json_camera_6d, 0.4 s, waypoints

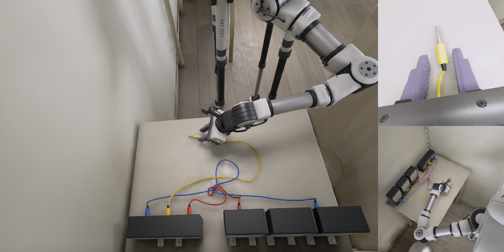R 52 33 836, -52 30 80, 18 -87 45, 30. Base. Camera 782, -14 -48 -87
{"arm": {"position": [0.052, 0.033, 0.836], "rotation": [-0.837, -0.378, -0.395, 0.182, -0.874, 0.450], "gripper": 0.030}, "base": [0.000, 0.000, 0.000]}

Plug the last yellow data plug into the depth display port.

{"arm": {"position": [0.044, 0.041, 0.854], "rotation": [-0.837, -0.377, -0.396, 0.181, -0.874, 0.451], "gripper": 0.030}, "base": [0.000, 0.000, 0.000]}
